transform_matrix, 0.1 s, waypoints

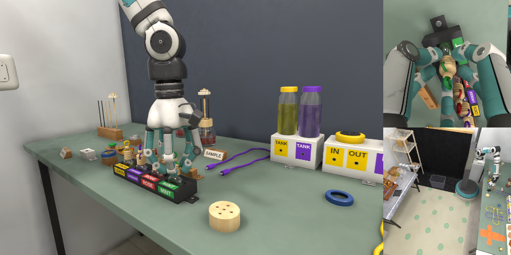R 355 -411 67, 0 -1 -100, -33 95 0, 32, tips 0 -24 146, 23 -8 146, 14 20 146, -14 20 146, -23 -8 146. Base. Camera 50 -743 249, 72 66 -21, 66 -75 -5
matrix: -0.946 -0.325 -0.004 0.355 -0.325 0.946 -0.005 -0.411 0.005 -0.004 -1.000 0.067; gripper: 0.032; thumb: 0.000 -0.024 0.146; index: 0.023 -0.008 0.146; middle: 0.014 0.020 0.146; ring: -0.014 0.020 0.146; little: -0.023 -0.008 0.146
base: 0.000 0.000 0.000

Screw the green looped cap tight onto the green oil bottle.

matrix: -0.949 -0.316 -0.002 0.354 -0.316 0.949 -0.006 -0.411 0.004 -0.005 -1.000 0.064; thumb: 0.000 -0.023 0.146; index: 0.023 -0.007 0.146; middle: 0.014 0.020 0.147; ring: -0.014 0.019 0.147
